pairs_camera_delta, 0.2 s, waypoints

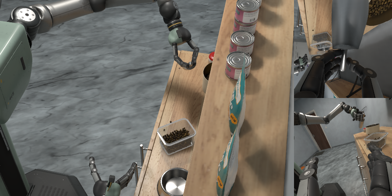R -122 238 1693, 13 -68 72, 97 23 5, 126, tips 0 -75 145, 23 74 147, 0 74 147, -23 74 147. L 168 -139 1908, 35 93 -9, 94 -35 -2, 10, tips 0 16 145, 23 -10 146, 0 -12 146, -23 -13 146. Camera 1531, -3 -68 -74

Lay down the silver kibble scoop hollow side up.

R: position x=+0 y=+0 z=+0 rotation rx=+0.0 ry=+0.1 rz=+0.0 | L: position x=-8 y=+27 z=+16 rotation rx=+9.3 ry=-0.1 rz=+3.8 grip=-10 thumb thumb_x=+0 thumb_y=-29 thumb_z=-15 index index_x=+0 index_y=+15 index_z=-7 middle middle_x=+0 middle_y=+18 middle_z=-9 ring ring_x=+0 ring_y=+18 ring_z=-9
